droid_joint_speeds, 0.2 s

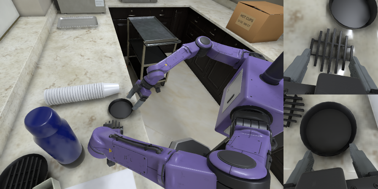R joints 99 -6 76 67 76 55 -172, 556 214 40, 33 47 -82, 82 -58 0, 77. L joints 155 56 -2 90 -2 -56 -64, 538 422 47, 33 -47 -82, -82 -57 0, 83. Torso joints 726. Camera 302 627 636, 29 -61 -74, -86 -50 7

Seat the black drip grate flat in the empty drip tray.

[-0.07, -0.03, -0.03, -0.06, -0.02, -0.06, 0.00, 0.18, -0.12, 0.05, 0.03, 0.01, -0.04, 0.12, -0.09, 0.12, 0.000]
